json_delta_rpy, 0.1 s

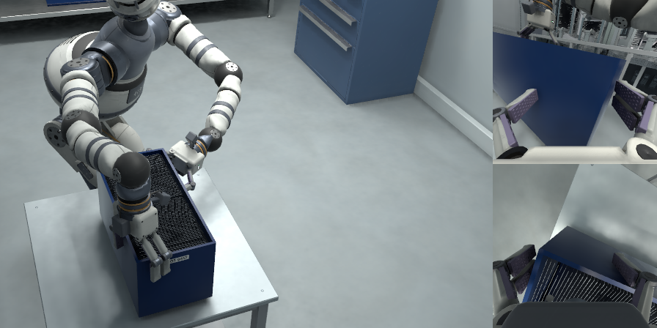R 457 -617 804, 5 -6 -100, -94 32 -7, 120. L 345 -343 782, -18 -98 0, -96 17 21, 120. Camera 942 -1359 1733, -27 75 -60, 92 38 6

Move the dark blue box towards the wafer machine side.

{"right": {"position": {"x": -4.4, "y": -2.1, "z": 3.9}}, "left": {"position": {"x": -3.3, "y": -1.4, "z": 4.0}}}
